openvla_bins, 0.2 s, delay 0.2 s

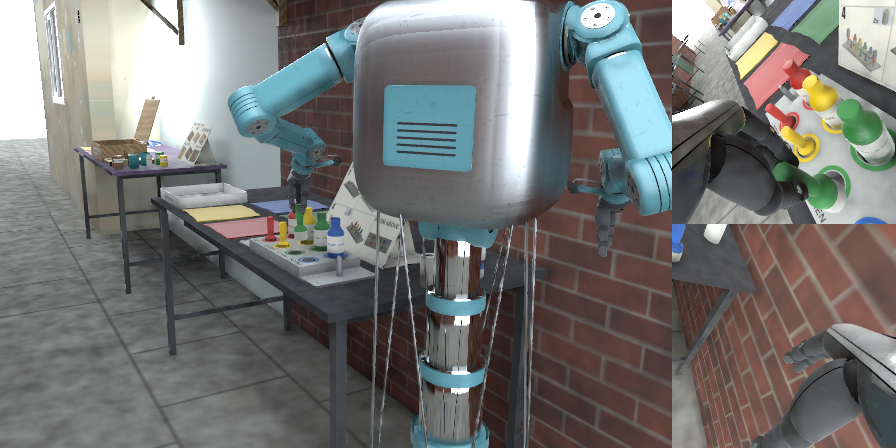R 596 49 1376, 0 98 22, 40 -20 89, 96, tips 15 -12 123, 21 106 124, 4 106 125. L -105 -46 1804, 0 98 22, 45 19 -87, 14, tips 15 -31 125, 21 -60 125, 4 -59 126. Base. Camera 532, 0 -98 -22

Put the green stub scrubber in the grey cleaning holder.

128 128 128 128 128 128 255 128 128 128 128 128 128 128 128 128 126 137 134 128 128 128 0 128 128 128 128 128 128 128 128 128 128 128 128
